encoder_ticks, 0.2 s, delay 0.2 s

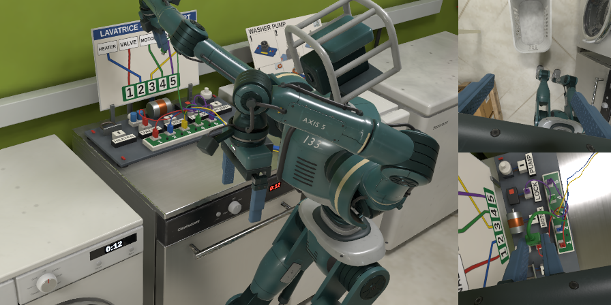R joints 123 25 85 58 -139 -94 76, 251 -688 333, -31 -8 -95, -28 96 1, 19. L joints -23 141 47 79 135 -107 28, 418 295 447, 0 0 -100, 0 -100 0, 110. Torso joints 403. Base. Camera 825 1074 1081, -37 -77 -53, -92 39 8
3450,2330,3017,2704,463,979,2912,19,1788,3653,2584,2948,3581,831,2361,110,403,0,0,2048

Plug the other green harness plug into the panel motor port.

3292,2387,3027,2674,466,1051,2925,0,1787,3653,2584,2947,3581,831,2361,110,403,0,0,2048
